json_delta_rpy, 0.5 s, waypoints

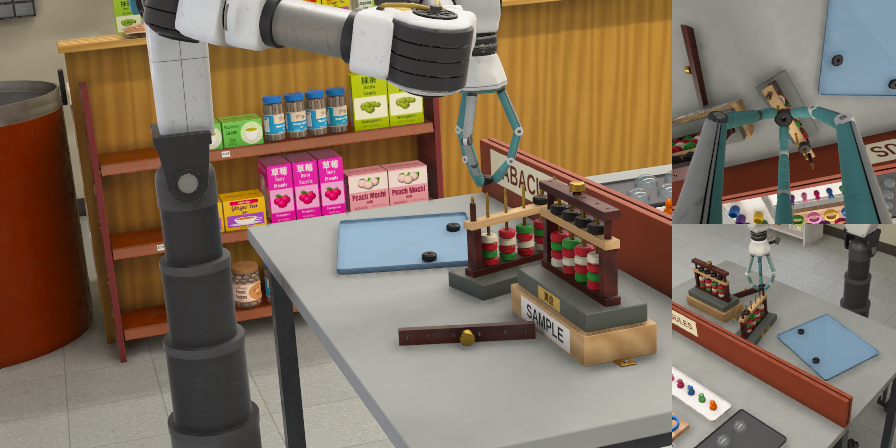R 480 -135 1037, 0 0 -100, 67 74 0, 22, tips 0 -18 199, 14 9 199, -15 9 199. Base. Camera -76 -1769 1468, 18 95 -28, 98 -20 -8

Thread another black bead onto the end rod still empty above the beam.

{"arm": {"position": {"x": 1.0, "y": -11.5, "z": -2.9}, "rotation": {"roll": -0.3, "pitch": 0.1, "yaw": 0.0}, "grip": 0.04, "thumb": {"thumb_x": 0.0, "thumb_y": 13.6, "thumb_z": -4.2}, "index": {"index_x": -17.8, "index_y": -10.8, "index_z": -6.7}, "middle": {"middle_x": 15.8, "middle_y": -9.1, "middle_z": -6.2}}, "base": {"forward": 0.0, "left": -0.1, "turn_left": 0.0}}
